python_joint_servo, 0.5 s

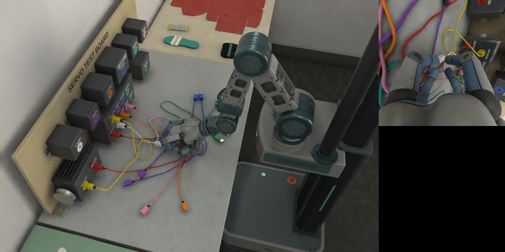R joints -84 86 31 148 -9 -53 34, 497 191 860, 82 7 -57, 47 -67 58, 27, tips 0 -23 158, 22 0 157, 0 23 157, -23 0 157. Torso joints 576. Base. Camera 223 992 1932, 15 -63 -76, -97 -24 1
arm.servo_j([-1.470, 1.493, 0.538, 2.580, -0.155, -0.926, 0.597])
arm.gripper.move(0.027)
arm.move_thumb(0.000, -0.023, 0.158)
arm.move_index(0.022, 0.000, 0.157)
arm.move_middle(0.000, 0.023, 0.157)
arm.move_ring(-0.023, 0.000, 0.157)
torso.move(0.576)
base.move(0.000, 0.000, 0.000)

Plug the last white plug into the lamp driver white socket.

arm.servo_j([-1.551, 1.514, 0.660, 2.440, -0.033, -0.972, 0.747])
arm.gripper.move(0.044)
arm.move_thumb(0.000, -0.032, 0.158)
arm.move_index(0.032, 0.000, 0.158)
arm.move_middle(0.000, 0.031, 0.158)
arm.move_ring(-0.032, 0.000, 0.158)
torso.move(0.585)
